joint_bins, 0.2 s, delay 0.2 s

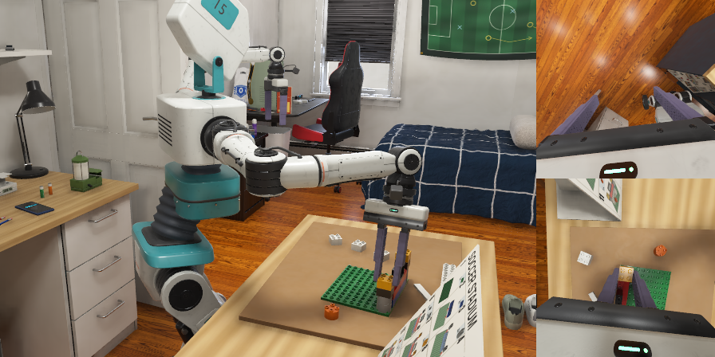R joints 92 100 -89 92 -100 102 -48, 262 -649 96, -18 -14 -97, -62 79 0, 30. L joints -34 132 37 79 124 -92 15, 477 402 267, 0 0 -100, 0 -100 0, 128. Torso joints 308. Base. Camera -394 -1460 610, 40 88 -28, 91 -41 1

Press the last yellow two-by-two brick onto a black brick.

128 128 128 128 128 127 128 0 128 128 128 128 128 128 128 255 128 128 128 128
